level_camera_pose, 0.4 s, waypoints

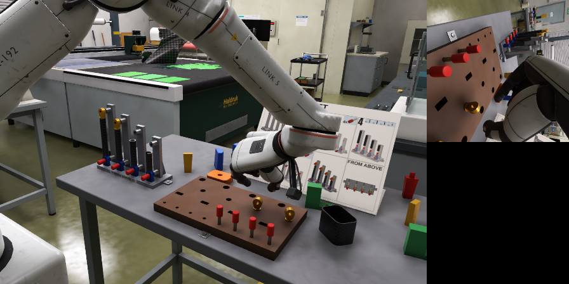R 128 384 769, 26 76 59, -92 0 40, 26, tips 21 34 177, 22 100 178, 9 62 105, -14 57 94, -30 55 85. Base. Camera 462, 1 33 94, 100 -2 0
R532596442526576559408500540026t500500500i500500500m500500500r500500500l500500500 B500500500

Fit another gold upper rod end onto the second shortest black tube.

R532602442526576559408500540019t500505500i500493500r500500499
